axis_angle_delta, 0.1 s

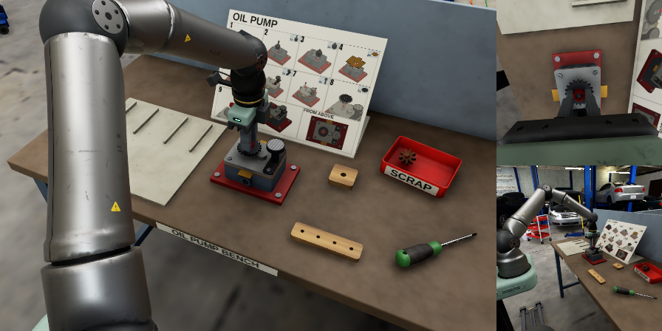R 600 95 108, 0 0 -100, 100 0 0, 21. Camera -47 -217 741, 64 31 -70, 43 -90 -1

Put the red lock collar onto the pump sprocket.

position: 0.0 0.0 -0.2; rotation: 0.18 0.98 -0.07 0.1; gripper: 0.0
